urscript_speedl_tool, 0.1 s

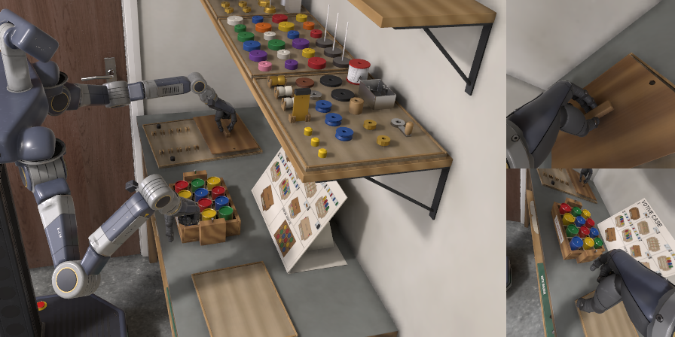R -152 1053 1235, 0 100 0, 47 0 88, 42, tips 15 8 124, 15 86 126, 7 43 74, -10 40 66, -21 39 60. L -50 1162 1998, 0 100 0, -94 0 -34, 12, tips 15 -33 124, 24 -60 125, 6 -60 125, -10 -40 63, -21 -39 57. Base. Camera 2026, 3 56 83, 100 -5 0

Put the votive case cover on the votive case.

speedl(in_tool([0.000, 0.000, 0.000, 0.00, 0.00, 0.00]), a=5) # right
rq_move(143) # right
set_thumb([0.000, 0.000, 0.000]) # right
set_index([0.000, 0.000, 0.000]) # right
set_middle([0.000, 0.000, 0.000]) # right
set_ring([0.000, 0.000, 0.000]) # right
set_little([0.000, 0.000, 0.000]) # right
speedl(in_tool([-0.008, -0.006, -0.087, 0.00, 0.00, 0.00]), a=5) # left
rq_move(254) # left
set_thumb([0.000, 0.000, 0.000]) # left
set_index([0.000, 0.000, 0.000]) # left
set_middle([0.000, 0.000, 0.000]) # left
set_ring([0.000, 0.000, 0.000]) # left
set_little([0.000, 0.000, 0.000]) # left
set_base([0.000, 0.000, 0.00])
